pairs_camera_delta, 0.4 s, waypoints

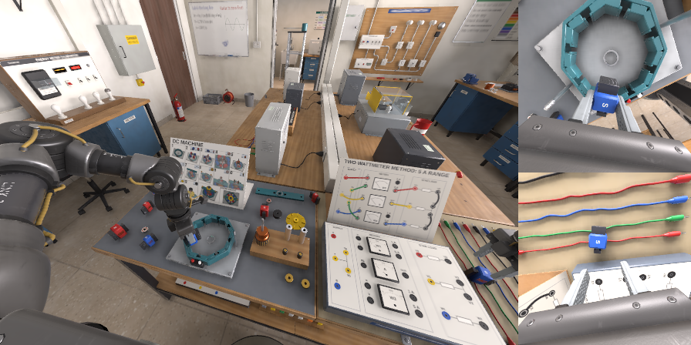R 729 293 549, 0 76 65, -14 64 -75, 56. L -254 231 637, -1 76 65, 51 56 -65, 38. Base. Camera 693, 0 -76 -65

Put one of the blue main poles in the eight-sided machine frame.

R: position x=+36 y=+26 z=+18 rotation rx=+0.0 ry=+13.1 rz=+11.3 | L: position x=+0 y=-1 z=-2 grip=-10 | base forward=+0 left=+0 turn_left=+0.0
